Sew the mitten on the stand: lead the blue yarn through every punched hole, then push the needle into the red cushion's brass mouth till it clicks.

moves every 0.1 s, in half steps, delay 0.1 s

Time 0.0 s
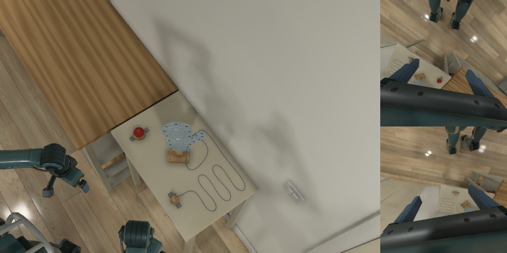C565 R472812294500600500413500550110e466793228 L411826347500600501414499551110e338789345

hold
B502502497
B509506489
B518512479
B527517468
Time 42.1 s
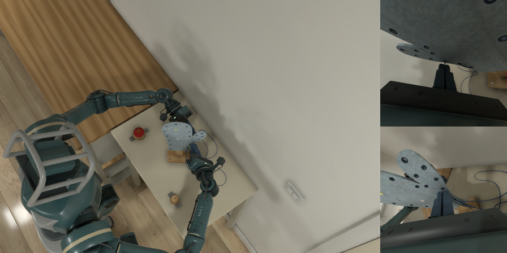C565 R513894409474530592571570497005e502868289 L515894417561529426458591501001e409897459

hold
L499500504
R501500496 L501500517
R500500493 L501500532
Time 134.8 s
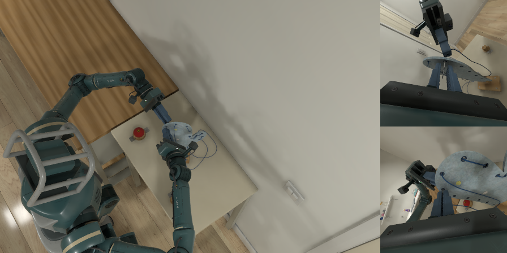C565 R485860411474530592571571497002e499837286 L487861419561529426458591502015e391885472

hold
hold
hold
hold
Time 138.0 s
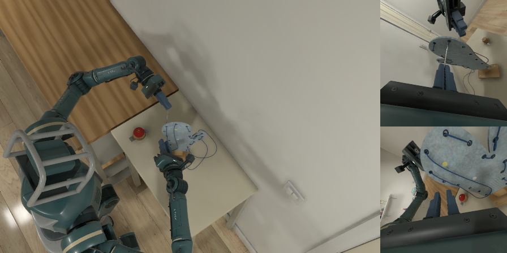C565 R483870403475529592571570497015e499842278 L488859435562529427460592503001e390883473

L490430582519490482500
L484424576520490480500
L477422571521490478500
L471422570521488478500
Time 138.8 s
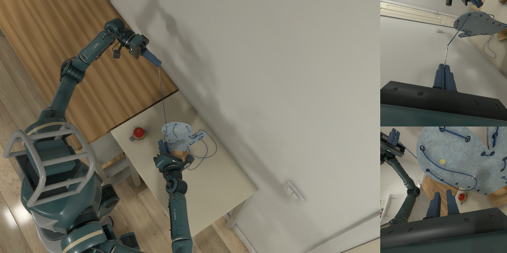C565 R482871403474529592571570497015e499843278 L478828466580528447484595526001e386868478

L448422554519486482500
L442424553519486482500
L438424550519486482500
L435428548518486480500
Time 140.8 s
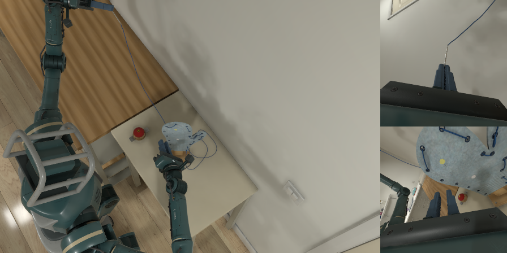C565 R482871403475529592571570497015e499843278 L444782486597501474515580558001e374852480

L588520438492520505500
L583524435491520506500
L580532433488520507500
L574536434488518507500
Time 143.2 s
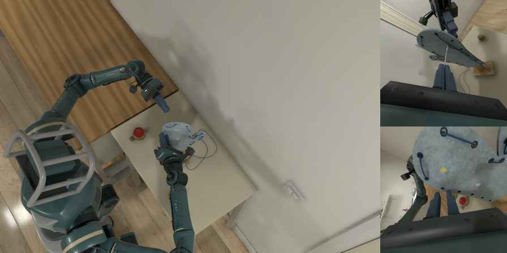C565 R483871410474529592571570497015e501842286 L486870434561529426459591502001e386888472

hold
L501502498
hold
L500500500
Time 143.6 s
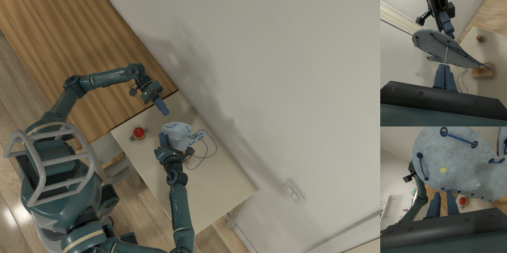C565 R483871410474529592571570497015e501843286 L486872433560529426459591502001e385889472

hold
hold
hold
hold
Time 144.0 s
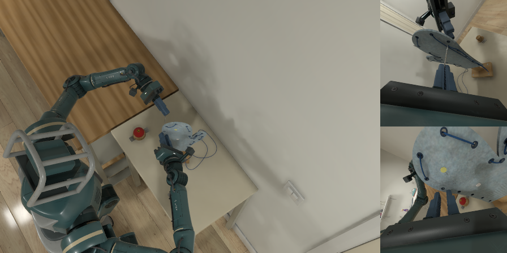C565 R483871410474529592571570497015e501842286 L486872433560529426459591502001e385889472

hold
hold
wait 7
L500502493499500502500
L499502487
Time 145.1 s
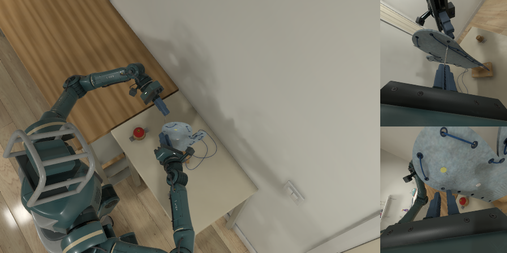C565 R483871410475529592571570497015e501842286 L486872433560529426459591502001e385889472

R499500502 L499502483
L500502481502498501500
R501502503 L500500474
L498498467500500500500
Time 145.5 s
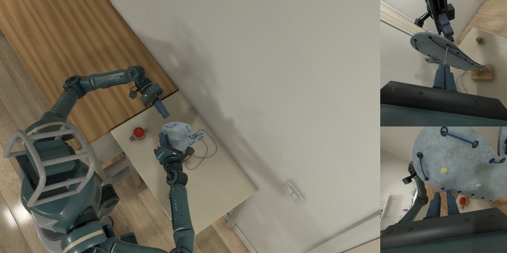C565 R483871411474529592571570497015e501842287 L486872429561530426458591502001e385889472

L497500460
L497502460
L499502466
L499500476
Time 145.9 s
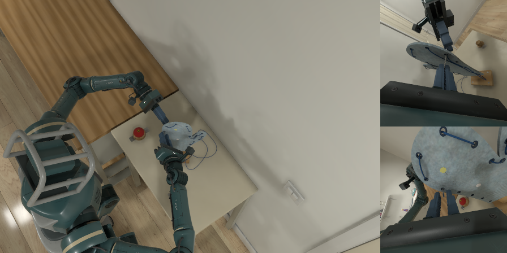C565 R483872411474529592571570497015e501843287 L485872421561529426458591502001e385890471

L500500486
hold
hold
hold
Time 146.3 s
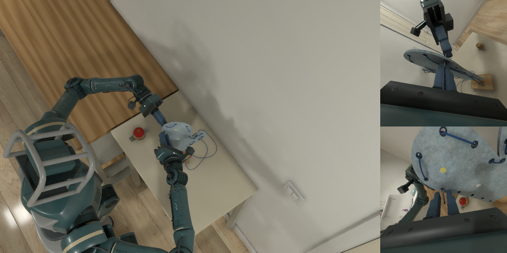C565 R483872411474529592571570497015e501843287 L485872419561529426458591501001e386890471

hold
hold
hold
hold
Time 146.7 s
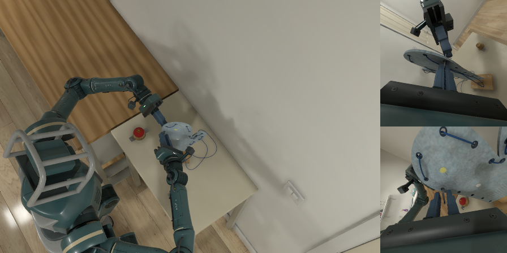C565 R483872411474529592571570497015e501843287 L485872419561529426458591502001e386890471

hold
hold
hold
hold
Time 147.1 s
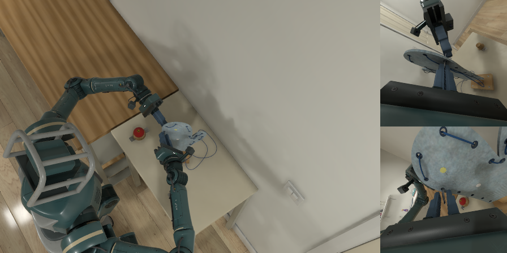C565 R483872411475529592571570497015e501843287 L485872419561529426458591502001e386890471

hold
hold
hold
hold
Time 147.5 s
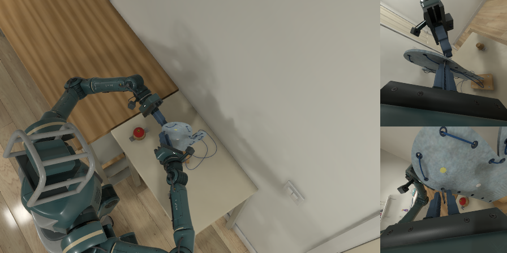C565 R483872411475529592571570497015e501843287 L485872419561529426458591502001e386890471

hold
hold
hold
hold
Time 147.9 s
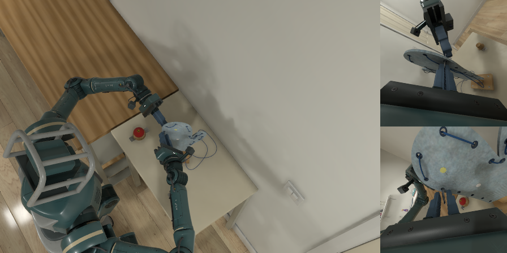C565 R483872411474529592571570497015e501843287 L485872419561529426458591502001e386890471

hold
R503500499500500500485
hold
hold
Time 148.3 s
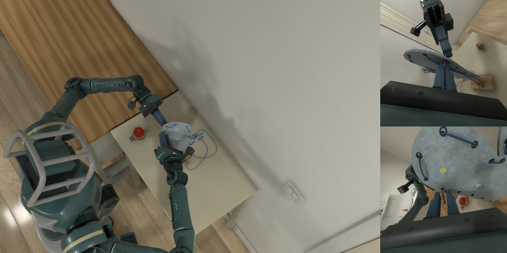C565 R483872411474529592571570497011e501843287 L485872419561529426458591502001e386890471

R500502500
L500500500500500500514
hold
L500500500
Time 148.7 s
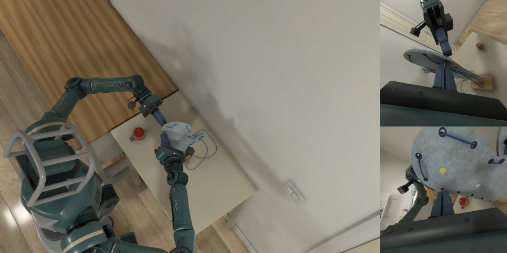C565 R483872411475529592571570497002e501843286 L485872419561529426458591502010e386890471

R500500500
R499500497
R499500490 L499500504
R498500477 L501500510
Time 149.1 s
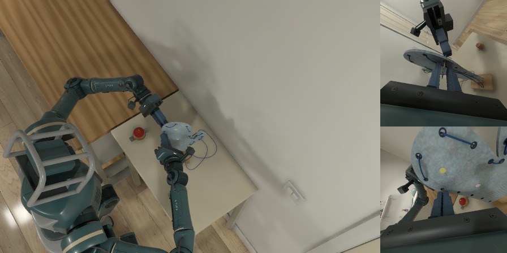C565 R483872410475529592571570497002e501843286 L485872419561529426458591502015e386890471

R497502460 L501502517
R498502448 L503504521
R497500446 L504510524
R501494448e482498447 L504516527
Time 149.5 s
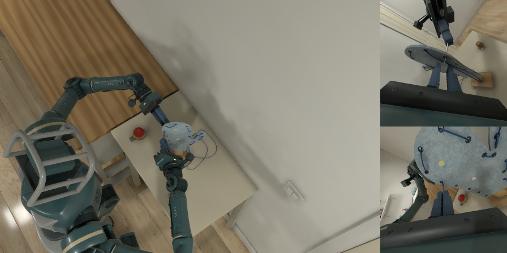C565 R482872402475529592571570497002e499844276 L485873423561529426458591501015e385890471

R517468452503504495500 L506522523
R535438461508506491500 L506528516
R545418472510506488500 L507532507
R551410481512506486500 L507534504
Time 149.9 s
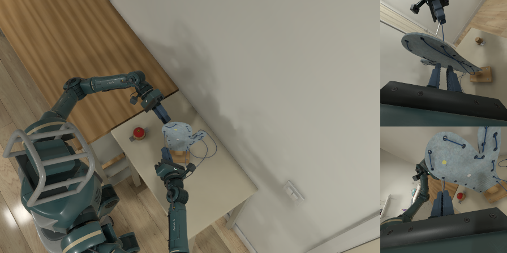C565 R487863392479527594574567498002e494842266 L486878427561529426458591501015e384892470

R546406487513508484500 L504528501
R544404488514508485500 L504520498
R539402487514508485500 L502510497501500498500
R537402484514508485500
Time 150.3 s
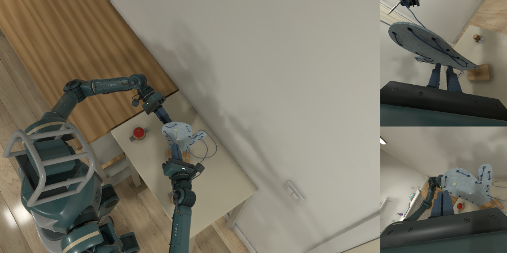C565 R495846390485521597580560499002e492839263 L487883427561529426458591502015e384894470

R531400482514506485500 L500500500
R528400480515506488500
R524400478515506488500
R521400475515506488500e487478491
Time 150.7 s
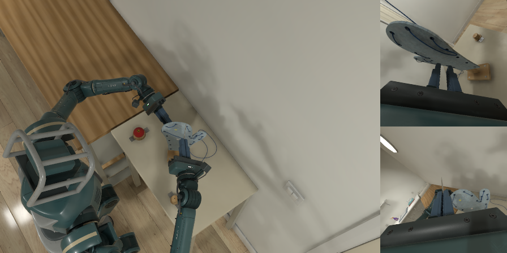C565 R503823385492511599586551501002e489835260 L488883427561529426458591502015e384894469

R516398472515506488500
R511400472515506488500
R507408471515506488500
R504418472514504490500
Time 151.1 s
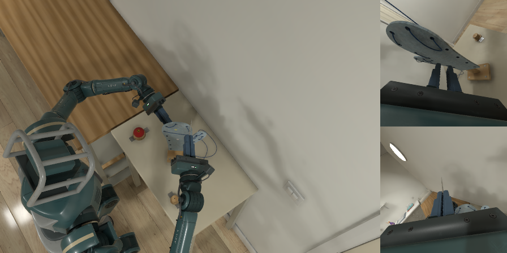C565 R506802379497501600590543502002e487831259 L487883427561529426458591502015e384894469

R502436475510502492500
R498456484506500494500
R486490503502498497500
R471522519497492498500
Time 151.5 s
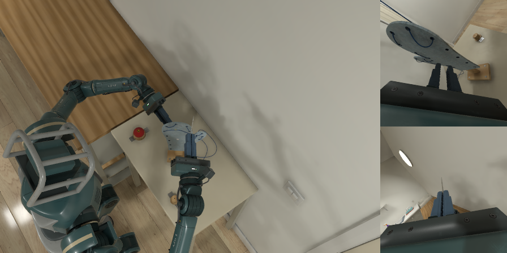C565 R506790375498495600593538504002e486830259 L488883427561529426458591502015e384894469

R456554534489486498500
R449572541485484497500
R457588541484486502500
R470598535484488506500
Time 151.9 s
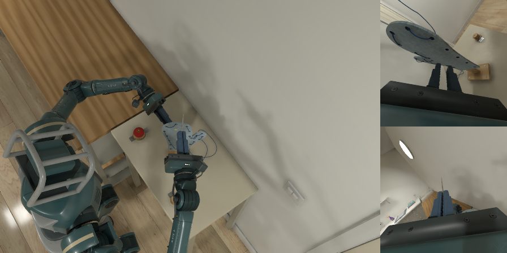C565 R498799381490501600593537509002e488831261 L488883427561529426458591502015e384894469

R481604528483492511500e512516508
R489604524485494512500e508514505
R492604519486496515500
R493608517485498516500
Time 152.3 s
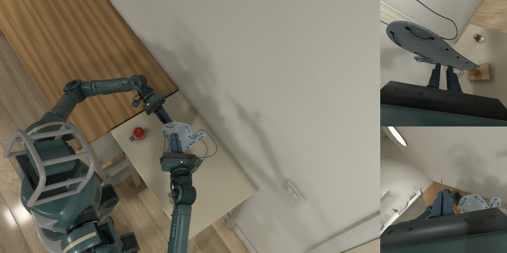C565 R493823388483512598589545510002e491835263 L487883427561529426458591502015e384894469

R495606516485500516500
R490608512485498516500
R486606510486498517500 L501500496
R486606507486500517500 L499500490
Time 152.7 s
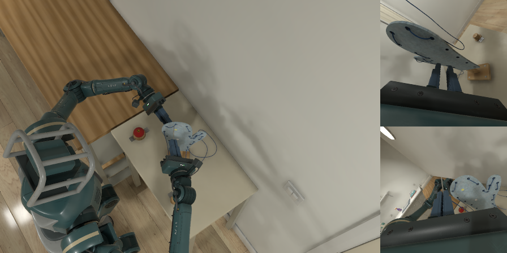C565 R492843391480519596583555506002e492839264 L487883427561529426458591502015e384894469

R483604508487500516500 L499500483
R480602508487498516500 L497500479
R478594507488498514500 L499500476
R480580508491500511500 L499500476
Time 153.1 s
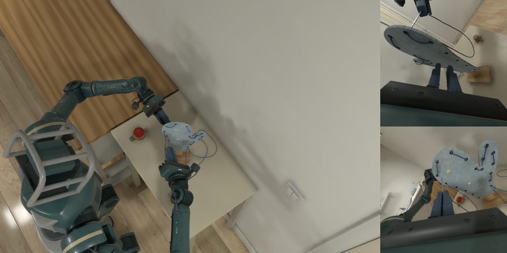C565 R488867393476526593575566500002e496848268 L487883423561529426458591502015e384894469

R483566511493500507500 L499500480e499496502
R488554511496500507500 L499502487
R492540512497500505500 L501500496
R495526511 L499500497
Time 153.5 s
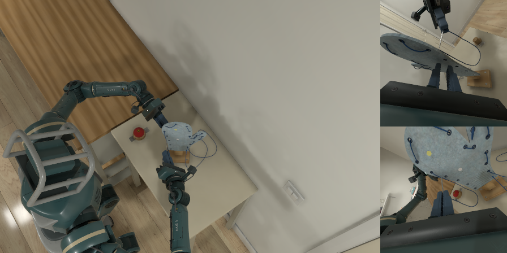C565 R484881395474529592571570498002e498852271 L487883419561529426458591502015e384894469

R497512508
hold
hold
hold
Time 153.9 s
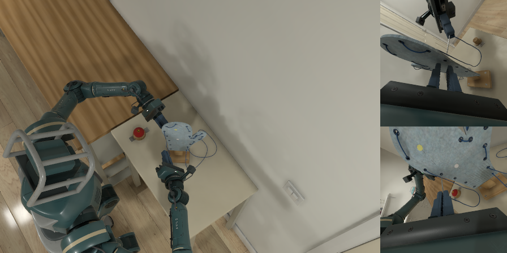C565 R484883397474529592571570497002e498853273 L487883419561529426458591502015e384894469

hold
hold
hold
hold
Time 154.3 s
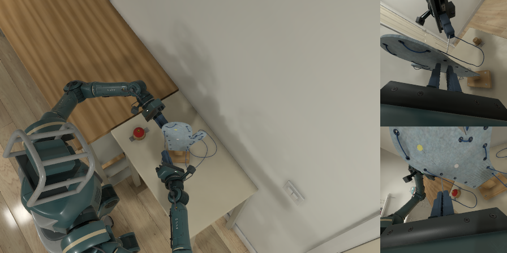C565 R484883397474529592571570497002e498853273 L487883419561529426458591502015e384894469

hold
hold
hold
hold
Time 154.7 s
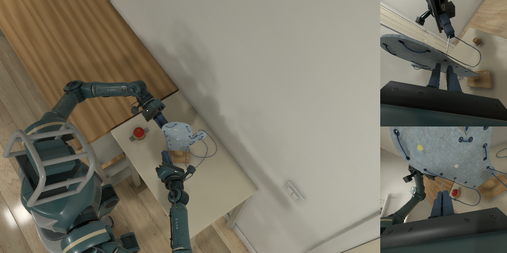C565 R484883397474529592571570497002e498853273 L487883419561529426458591502015e384894469

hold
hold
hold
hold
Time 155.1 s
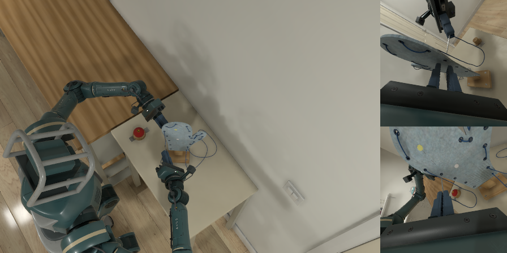C565 R484883397474529592571570497002e498853273 L487883419561529426458591502015e384894469

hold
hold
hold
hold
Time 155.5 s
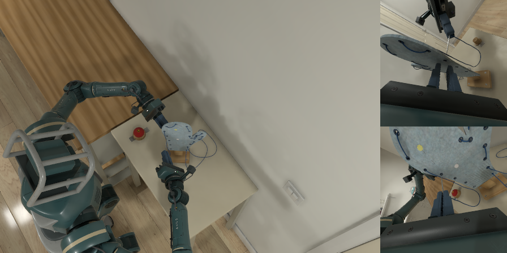C565 R484883397474529592571570497002e498853273 L487883419561529426458591502015e384894469

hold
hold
R503500507
R504500512
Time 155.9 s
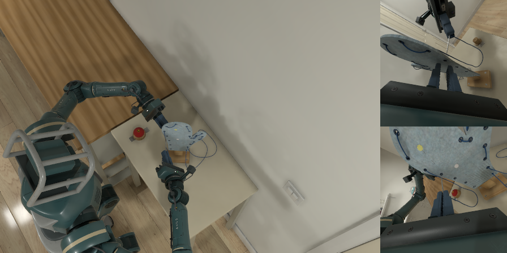C565 R484883397474529592571570497002e498853273 L487883419561529426458591502015e384894469

R505502515 L501500498
R503500517
R501500524 L499500497
R501500534
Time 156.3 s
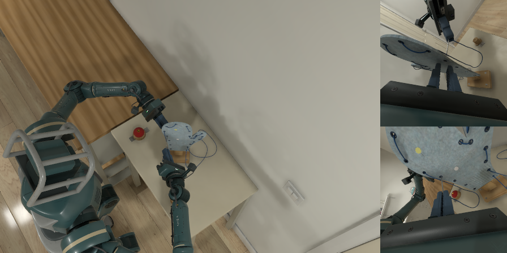C565 R485883399474529592571571497002e499853275 L487883419561529426458591502015e384894469

R501500542
R501500542
R502498533
R502500523
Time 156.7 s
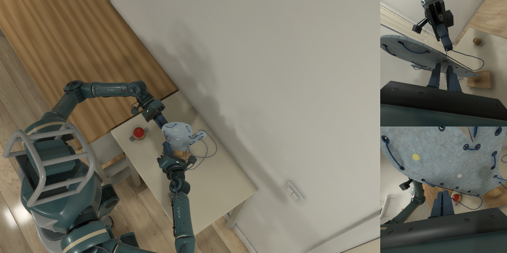C565 R485883408474529592571570497002e502852285 L487883419561529426458591502015e384894469

R501500513
hold
hold
hold
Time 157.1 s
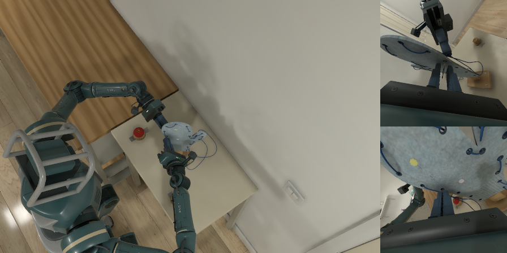C565 R485883411474529592571570497002e502852287 L487883419561529426458591502015e384894469

hold
hold
hold
hold
